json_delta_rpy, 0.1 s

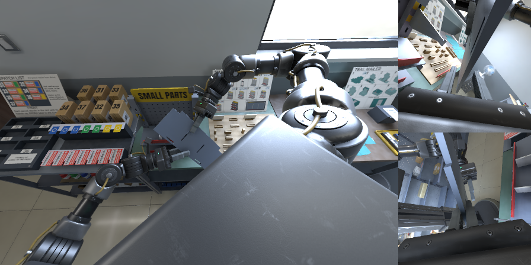R 373 -244 330, -16 82 -55, 80 -22 -56, 8. L 343 -176 263, -33 -94 -10, -80 22 55, 36. Base. Head -41 56. Camera 103 -47 795, 43 -37 -83, -65 -76 0

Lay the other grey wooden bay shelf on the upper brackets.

{"right": {"grip": 0.00}, "left": {"position": {"x": -2.5, "y": -6.9, "z": -0.6}}}
